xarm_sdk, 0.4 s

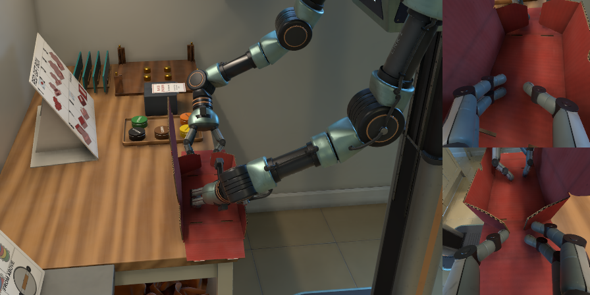R 470 -156 32, 1 77 -64, 100 -1 0, 30, tips 0 -21 144, 12 32 146, -12 21 146. L 479 39 21, 25 -70 -67, -97 -17 -18, 27, tips 0 20 144, 12 -24 146, -12 -24 145. Base. Camera 554 1179 834, -8 -86 -50, -100 10 0
right.set_servo_cartesian([469.7, -155.9, 31.9, 179.8, -50.1, 89.9])
right.set_gripper_position(201)
right.move_thumb(0.0, -20.6, 144.1)
right.move_index(11.5, 32.0, 145.8)
right.move_middle(-11.5, 20.6, 145.6)
left.set_servo_cartesian([478.8, 38.6, 20.7, -164.8, -46.3, -91.3])
left.set_gripper_position(179)
left.move_thumb(0.0, 19.8, 143.7)
left.move_index(11.5, -23.9, 146.1)
left.move_middle(-11.5, -23.7, 145.3)
base.move(0.0, 0.0, 0.0)

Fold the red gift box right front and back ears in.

right.set_servo_cartesian([471.5, -147.3, 31.0, 179.9, -50.1, 89.8])
right.set_gripper_position(136)
right.move_thumb(0.0, -16.0, 143.1)
right.move_index(11.5, 25.2, 145.9)
right.move_middle(-11.5, 17.0, 145.2)
left.set_servo_cartesian([473.9, 39.7, 11.5, -166.2, -45.9, -90.4])
left.set_gripper_position(216)
left.move_thumb(0.0, 24.4, 144.7)
left.move_index(11.5, -23.5, 145.8)
left.move_middle(-11.5, -24.4, 146.3)
base.move(-0.1, 0.0, 0.0)
